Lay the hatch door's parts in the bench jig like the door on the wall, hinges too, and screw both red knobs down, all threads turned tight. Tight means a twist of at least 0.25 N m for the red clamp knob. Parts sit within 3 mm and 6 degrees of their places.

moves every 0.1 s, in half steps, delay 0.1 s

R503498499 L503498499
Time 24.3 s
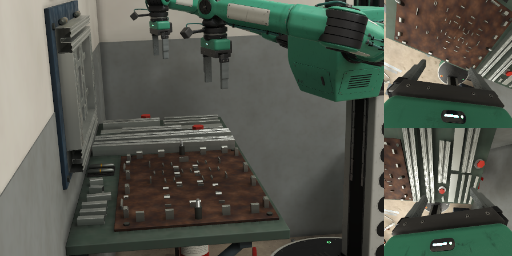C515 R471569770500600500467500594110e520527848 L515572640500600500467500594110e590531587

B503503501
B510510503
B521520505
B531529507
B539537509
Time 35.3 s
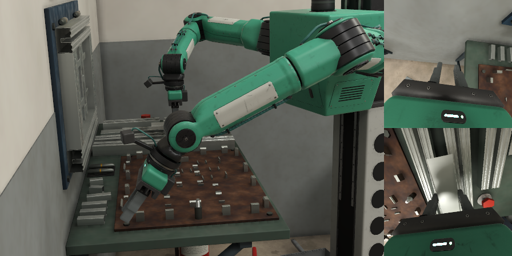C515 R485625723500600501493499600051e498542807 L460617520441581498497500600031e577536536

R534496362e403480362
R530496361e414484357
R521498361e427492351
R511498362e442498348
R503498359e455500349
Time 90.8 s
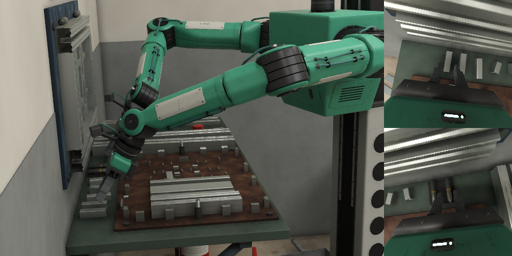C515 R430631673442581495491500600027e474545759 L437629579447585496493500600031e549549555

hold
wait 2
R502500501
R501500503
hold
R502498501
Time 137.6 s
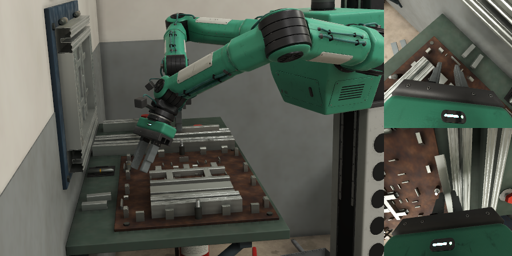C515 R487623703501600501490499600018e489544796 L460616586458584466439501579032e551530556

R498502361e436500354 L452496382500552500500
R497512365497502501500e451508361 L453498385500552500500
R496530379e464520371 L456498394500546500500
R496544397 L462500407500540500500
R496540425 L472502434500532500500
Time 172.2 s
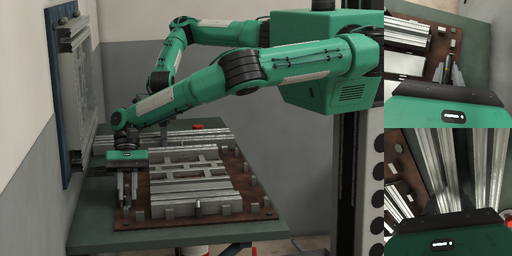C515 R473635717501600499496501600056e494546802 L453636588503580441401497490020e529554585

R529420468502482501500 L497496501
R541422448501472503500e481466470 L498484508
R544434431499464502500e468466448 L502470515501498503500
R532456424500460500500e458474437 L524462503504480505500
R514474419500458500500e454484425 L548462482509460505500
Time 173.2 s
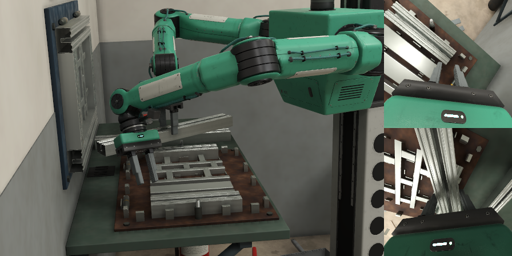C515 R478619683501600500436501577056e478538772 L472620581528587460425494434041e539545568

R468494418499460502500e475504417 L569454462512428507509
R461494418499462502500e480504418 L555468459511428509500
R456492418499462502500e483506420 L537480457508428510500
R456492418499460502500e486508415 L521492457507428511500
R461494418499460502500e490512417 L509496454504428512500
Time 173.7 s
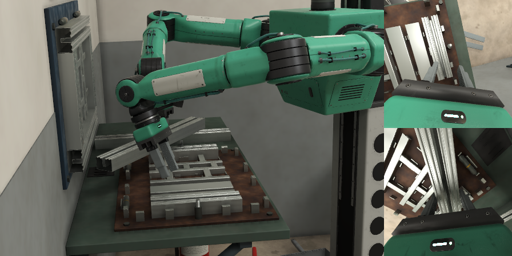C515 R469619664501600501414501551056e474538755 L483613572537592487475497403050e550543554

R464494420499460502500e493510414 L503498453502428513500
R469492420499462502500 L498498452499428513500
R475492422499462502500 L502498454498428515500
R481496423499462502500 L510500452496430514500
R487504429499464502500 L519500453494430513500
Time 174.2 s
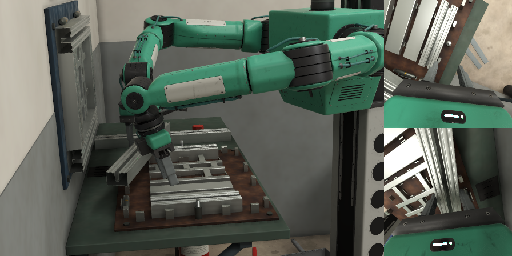C515 R460619642501600501401501515056e473541734 L484613559526596509539498408050e560545545

R489514437499468502500 L526498453493430512500
R493520454499476502500e508524444 L532496451491428511500
R494520471499484502500 L534496451490428508500
R497512489 L536498452489428507500
L535498453487430506500e548490478
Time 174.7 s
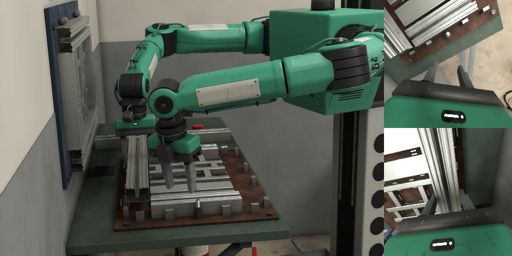C515 R458625629500600501400500491056e475547718 L492613544508599512590499456050e580545534

L534496451487430506500
L534496451486430503500
L534502451487434502500
L532504459488440500500
L526506469491456499500
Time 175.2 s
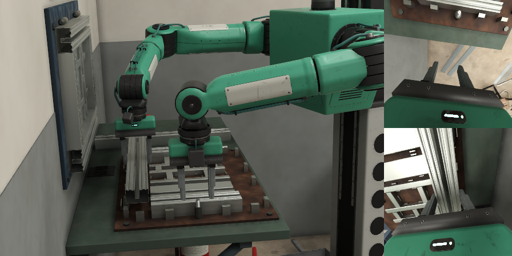C515 R458625629500600500400500491056e475547718 L500614532500600504600499510050e591543530

L519506481493470500500
L510504492497484501500
hold
hold
hold
hold
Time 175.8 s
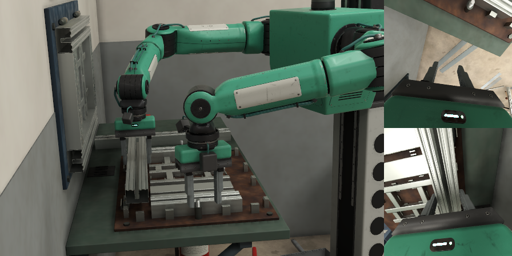C515 R458625629500600500400500491056e475547718 L503615529500600500596500528050e595543529

hold
R501492505 L501496505
L500496507
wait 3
R501496503
R501500503498500499500
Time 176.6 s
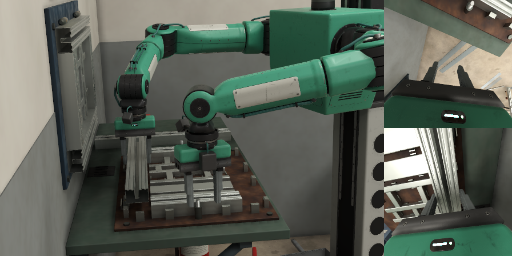C515 R458625629500600500400500491056e475547718 L502615529500600500596500528050e595543529

R502504504
R502504504
R502504504
R501504503
R503506502
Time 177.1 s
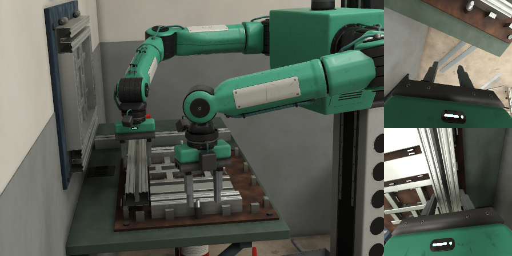C515 R458628629501600500400501491056e474549719 L502615529500600500596500528050e595543529

R505504503
R507504504
R505504503
R503506502e501502491
R503504502
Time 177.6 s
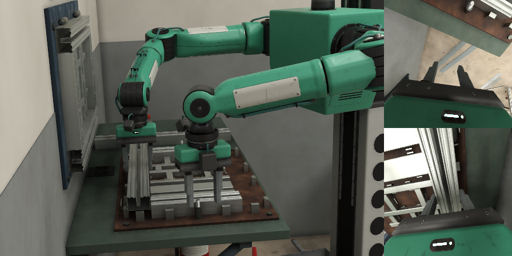C515 R459631629501600500400501491056e475551718 L502615529500600500596500528050e595543529

R502504504
R501504503
R501506503
R501506503
R501506503
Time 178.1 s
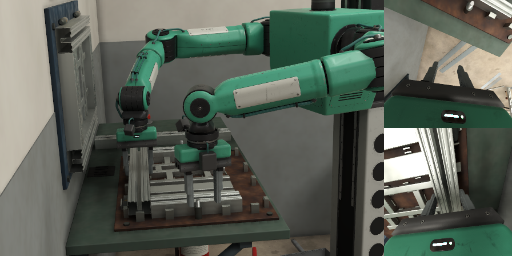C515 R459634629501600500400501491056e475552718 L502615529500600500596500528050e595543529

R501506503
R501504503
R501506503
hold
hold
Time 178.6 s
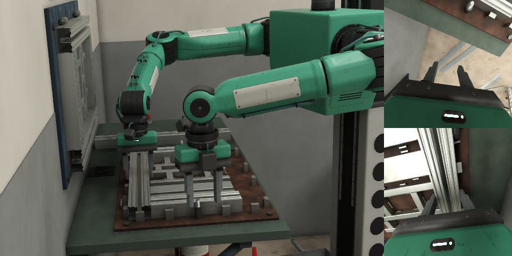C515 R459637629501600500400501491056e475553717 L502615529500600500596500528050e595543529

hold
R501494503500500500500
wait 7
R501498503500500500510
R501498503500500500506
hold
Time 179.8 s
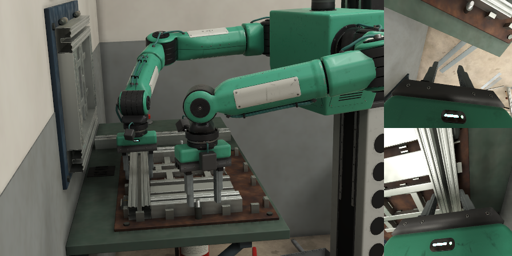C515 R459636630501600500400501491062e475554717 L502615529500600500596500528050e595543529

hold
R503498502
R503478502499500502500
R502454504
R502440532497510501500
R506446567498526499500
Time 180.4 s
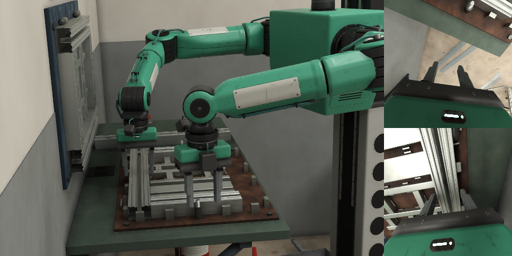C515 R459631630500600500400500491062e474550721 L502615529500600500596500528050e594543529

R508454603500540500500e489464596
R513464625501548498503e495462614
R514476635501554498500e502470625
R516488640501556498503e510482627
R515496642501556498500e519490628
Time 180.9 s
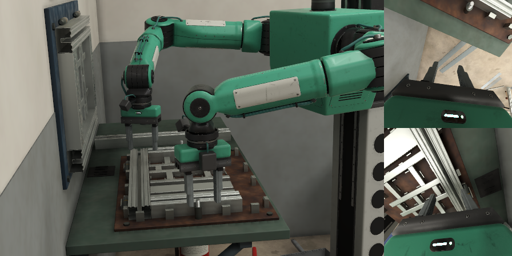C515 R461622655500600499403500526065e473542745 L502615529500600500596500528050e594543529

R513500641501556498500
R512500643501558498500
R515500642501558498500
R515500642501556498500e556502625
R514500639501556498503e563500617
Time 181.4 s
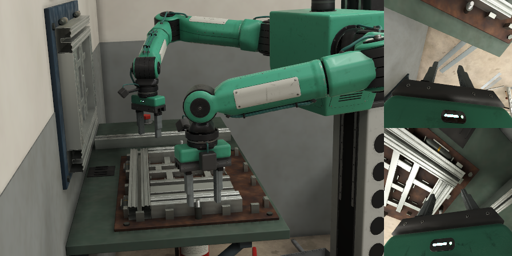C515 R464621691500600499428501570066e481541779 L502615529500600500596500528050e595544529

R514498639502556501500
R515500638502556501500
R514500632503552499500
R512500619501546498500
R508504591500536500500
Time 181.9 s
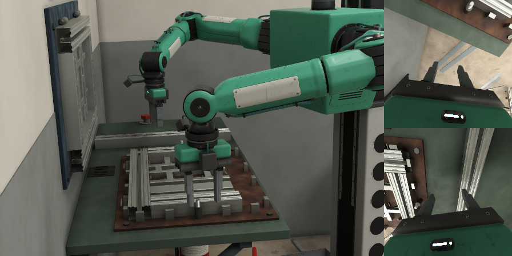C515 R467621729500600500474500597069e505545814 L502615529500600500596500528050e594543529

R507512562500526500500
R505510531503514499500
hold
hold
hold
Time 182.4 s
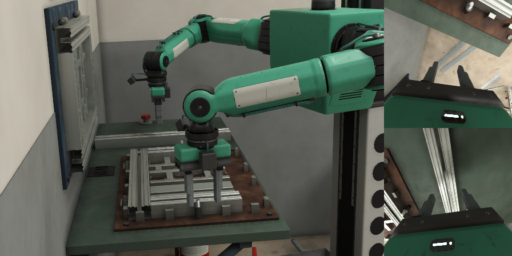C515 R468623740501600500490500600069e512547820 L502615529500600500596500528050e594543529

hold
hold
hold
R501500498
hold
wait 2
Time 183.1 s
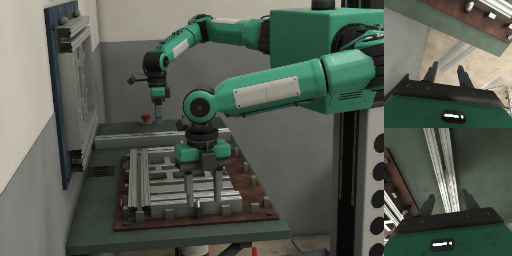C515 R468623740501600501490499600069e511547819 L502615529500600500596500528050e594543529

R509518501
R516540500497500501500
R518552501
R514552504
R509546501
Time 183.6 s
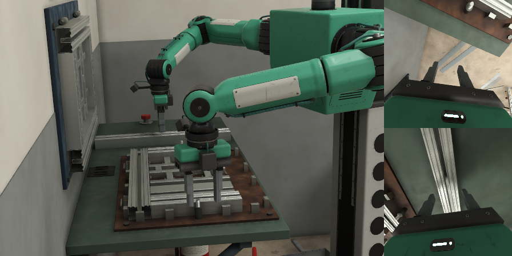C515 R471632740501600499490501600069e511549820 L502615529500600500596500528050e594543529

R504536500e486500489 Le495504501
R503520499
hold
hold
R502498501500498500476
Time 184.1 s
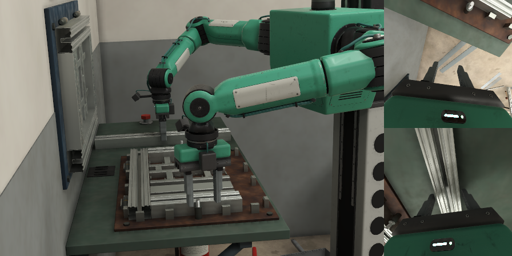C515 R471638740501600499490501600069e510549818 L502615529500600500596500528050e594543529

R502498501
R502498501500500500500
hold
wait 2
R502478501
R505458496500498500500
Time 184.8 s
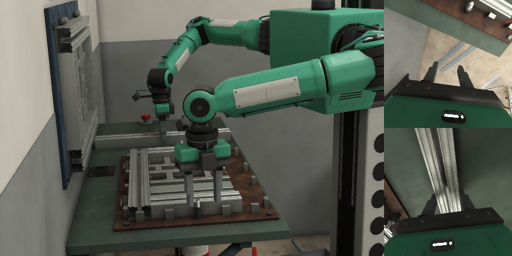C515 R471638740501600500490501599056e510549818 L502615529500600500596500528050e594543529

R517442468499488502500
R534436439499476502500
R548432412500464500500e451476457
R554436399500458500500e437470438
R556456396500456500500e429474427
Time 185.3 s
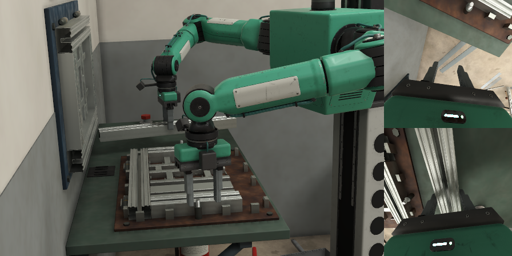C515 R480623724501600500467501594056e503545812 L502615529500600500596500528050e594544529

R554476395499458502500e425476415
R552490394500458500500e422482401
R551494393500456500500e424484386
R555496393500456500500e431488386
R559494395499458502500e440490379
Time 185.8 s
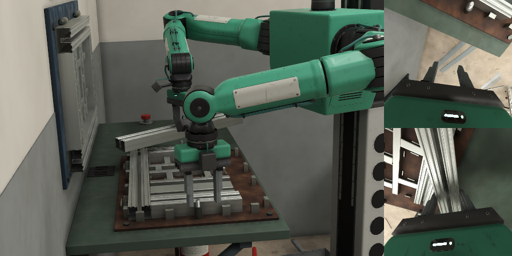C515 R492621700501600501436500577056e487541792 L502615529500600500596500528050e594544529

R565496399499458502500e448492373
R568494403498456499500e458494376
R567494405498456499500e468498371
R563494403498458499500e475500371
R562496402500458500500e484502364
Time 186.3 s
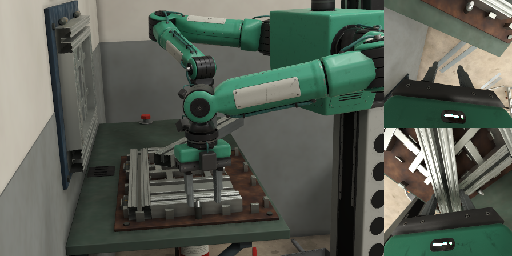C515 R509621674501600501411500546056e475539760 L502615529500600500596500528050e595544529

R561494399500458500500e492502367
R559494398497458501500e502504373
R555496400497460501500e511508378
R551502407497462501500e516512388
R547506418498466499500e519514402
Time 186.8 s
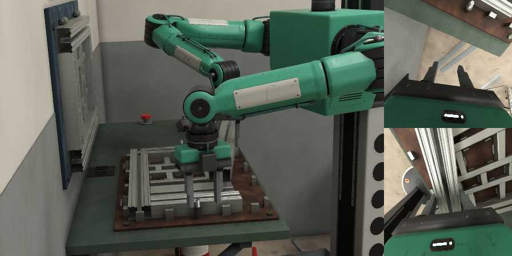C515 R524621648500600501400500509056e474540725 L502615529500600500596500528050e595544529

R537514438498474499500e517516426
R523512458497482501500
R510508483
hold
hold
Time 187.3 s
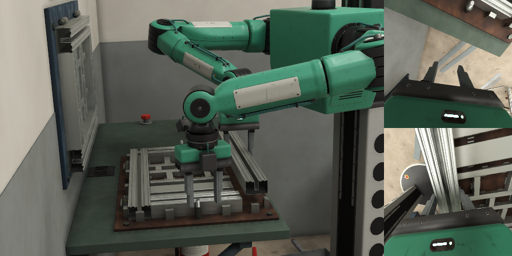C515 R531625636501600500400501491056e478543707 L502615529500600500596500528050e594543529

R501494503500500500500
hold
R501498503
R498502503
R500506504502500501500
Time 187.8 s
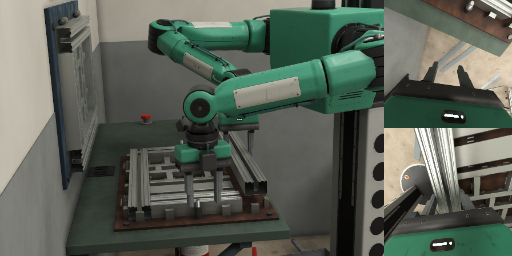C515 R531626636501600500400501491056e478543707 L502615529500600500596500528050e594543529

R501506503
R501506503
R499506502
R498506503
R498506503
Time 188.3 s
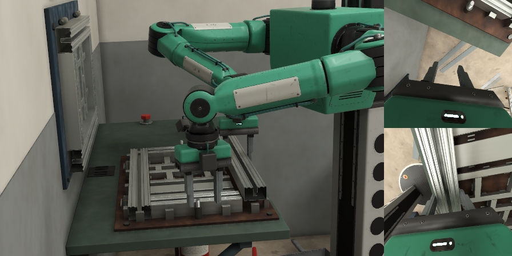C515 R530629636500600501400500491056e478545707 L502615529500600500596500528050e594543529

R496504502
R499504502
R499506502
R501506503
R501506503
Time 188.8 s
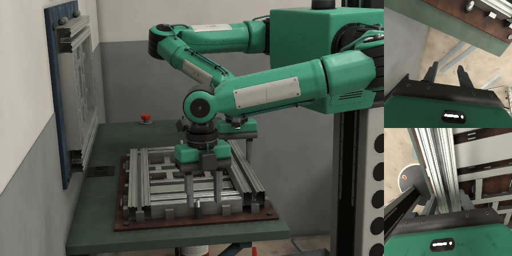C515 R529632636500600501400500491056e478547707 L502615529500600500596500528050e594543529

R502506504
R502506504
R502506501
R502506501
R501506503
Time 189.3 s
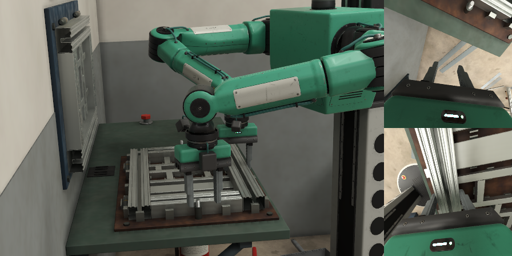C515 R530635636500600501400500491056e478549706 L502615529500600500596500528050e594543529

R501504503
R502502504
R502500504
hold
hold
R501494503500500500500
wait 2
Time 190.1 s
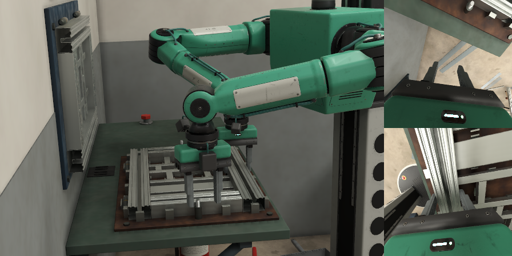C515 R529636636501600501400501491056e478551707 L502615529500600500596500528050e594543529

hold
R502498501500500500510
R502498501500500500506
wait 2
R501490503
R501466503
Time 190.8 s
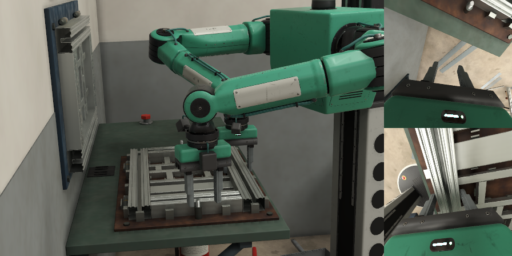C515 R530636636501600501400501491062e478551707 L502615529500600500596500528050e594543529

R498448515499498502500
R491448546497494501500
R481464582494490499500
R470480608489488498500e475478627
R458492617488484497496
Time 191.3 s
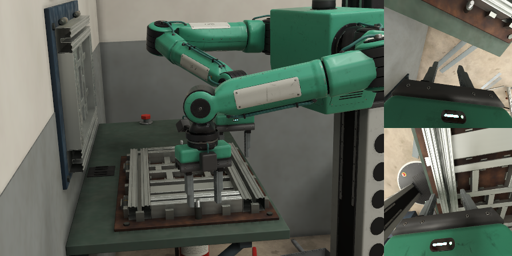C515 R527626644501600498401501487062e475544717 L503615529500600501596500528050e594543529

R435496608488482497500
R418498598488482497495
R408498594489484498500
R412498599489486498497
R423498605490486497500e550498657
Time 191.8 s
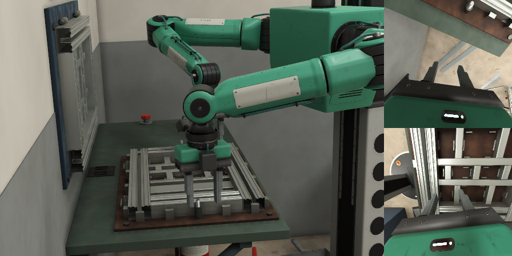C515 R507625673505599487404501471051e476543769 L502615529500600500596500528050e594542529

R434498614492488498500
R445498619492488498500
R455498625492488498500
R469500629492488498500
R480498630492488498500
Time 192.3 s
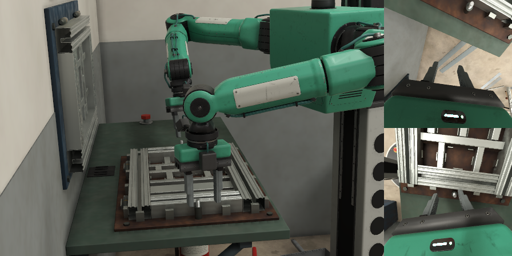C515 R493625700509597479408501462051e492545800 L502615529500600500596500528050e594543529

R493498631493488496500
R505498631493488496500
R518498632493486496500
R529498630493486496500
R539498626493486496500e641526557
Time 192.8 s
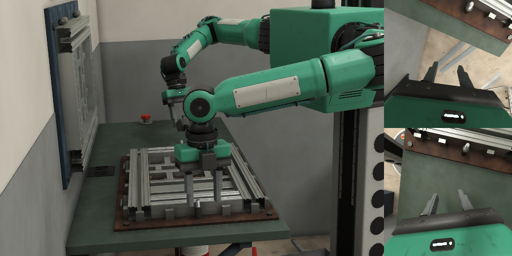C515 R491625733515595473412501452051e525550828 L502615529500600500596500528050e594543529

R542498621491484495500e635530544
R538498612491484495500e616528528
R527502595492486493500e586518517
R512508570496490495500e547510507
R502510543498494499500e516502500
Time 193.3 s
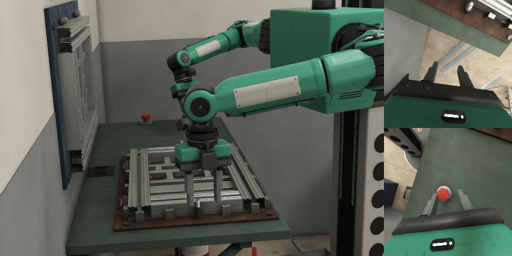C515 R500625763523592468419500441051e558557839 L502615530500600500596500528050e594543529

R500506519500496500500
hold
hold
hold
hold
R506516494e491514499 Le498512499
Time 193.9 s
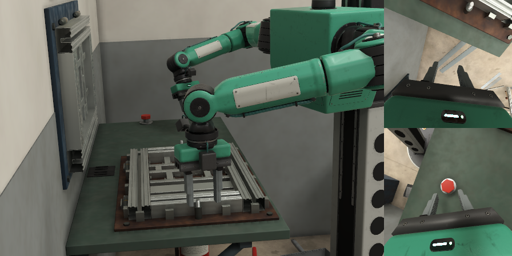C515 R500626769525591468421500439051e561557839 L502615529500600500596500528050e594543529

R511534486501500498500e488514500
R513542482e484506500
R512538484
R512536488
R511530490
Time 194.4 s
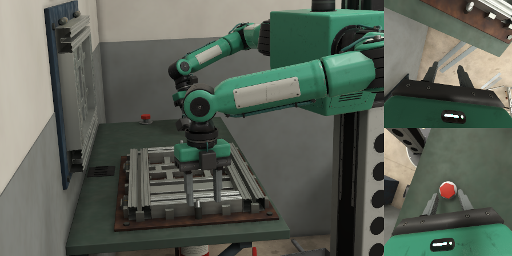C515 R502634766526591468421501439051e558558839 L502615529500600500596500528050e594544529

R506516494
hold
R503498499
R503498499500500500477
hold
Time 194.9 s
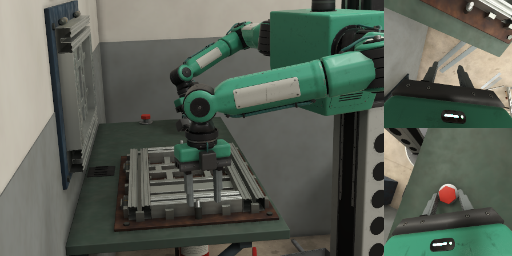C515 R503638764526591468421501439051e556558839 L502615529500600500596500528050e594544529

hold
hold
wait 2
R497484505
R492470505
R488456477
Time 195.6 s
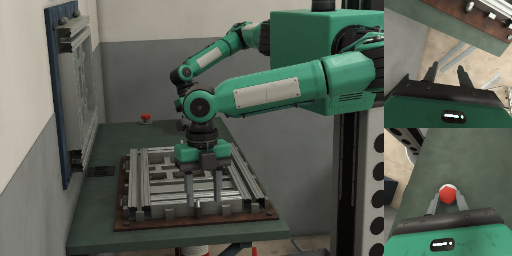C515 R503637765526591468421501439037e557558839 L502615529500600500596500528050e594544529

R489448440
R485440409
R482436394497502501500
R484448383
R487464375
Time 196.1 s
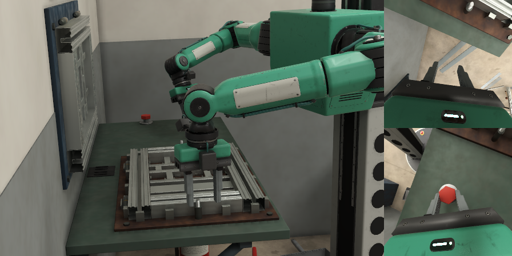C515 R499625749526591468421501439037e544555836 L502615529500600500596500528050e594544529

R489482372500500500500
R493492368e364468423
R502498368500502500500e369466412
R511498369e378472403
R520498370e386474391
